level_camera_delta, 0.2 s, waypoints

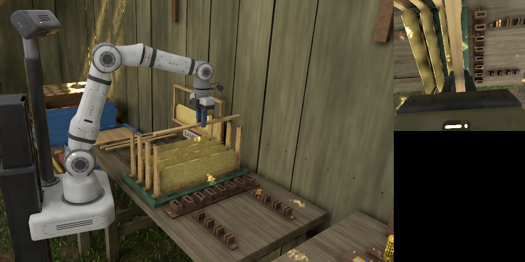R 34 453 1327, 1 100 1, 59 0 -81, 22. Base. Camera 748, 1 34 94, 100 -3 0

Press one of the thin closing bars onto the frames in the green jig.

R506515492502500497479 B500500500
